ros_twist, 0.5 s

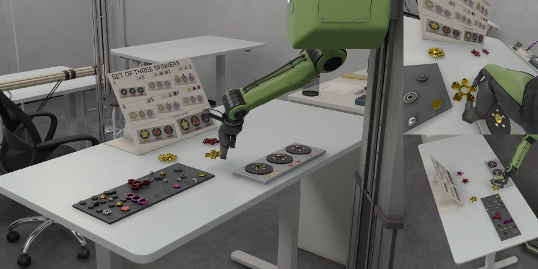R 251 -505 57, 11 4 -99, 0 -100 -4, 26, tips 16 19 106, 16 75 107, 6 45 63, -10 42 56. Camera 282 1114 668, 2 -95 -32, -100 -2 0

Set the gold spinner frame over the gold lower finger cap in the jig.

twist: {linear: {x: -0.213, y: 0.023, z: -0.020}, angular: {x: -0.09, y: -0.04, z: -1.02}}
gripper: {position: 0.010}
thumb: {thumb_x: 0.000, thumb_y: 0.000, thumb_z: 0.000}
index: {index_x: 0.000, index_y: 0.000, index_z: 0.000}
middle: {middle_x: 0.000, middle_y: 0.000, middle_z: 0.000}
ring: {ring_x: 0.000, ring_y: 0.002, ring_z: -0.001}
